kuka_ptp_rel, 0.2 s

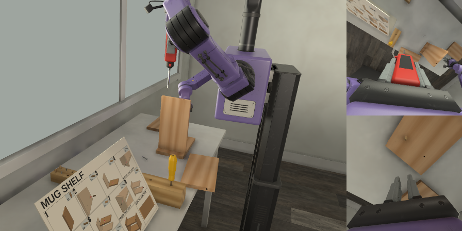R joints 65 87 78 119 49 69 -115, 346 -380 843, 0 0 -100, 71 71 0, 20. L joints 140 49 89 115 86 135 38, 321 151 1332, 1 -1 -100, 27 -96 1, 46. Torso joints 844. Base. Camera 73 1181 1458, 19 -92 -34, -97 -23 7

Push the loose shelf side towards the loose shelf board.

R: PTP_REL {A1 0.03, A2 0.13, A3 0.01, A4 0.45, A5 -0.38, A6 0.21, A7 0.33}
L: PTP_REL {A1 0.17, A2 0.53, A3 0.04, A4 0.37, A5 0.01, A6 0.15, A7 -0.15}
L: GRIP(36.0)
SET_base({forward 39.8, left -1.3, turn_left -4.13})
